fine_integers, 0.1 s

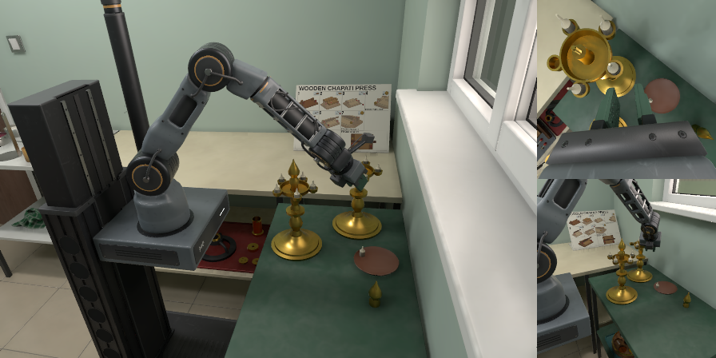R 580 179 223, 41 49 -77, 77 -64 0, 26. Base. Camera 579 -803 757, -22 85 -47, 97 22 -6
58011,17907,22339,-24549,-11454,-8881,2577,0,0,0

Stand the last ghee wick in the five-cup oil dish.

58712,15732,18030,-24753,-11158,-8955,2577,0,-1,0
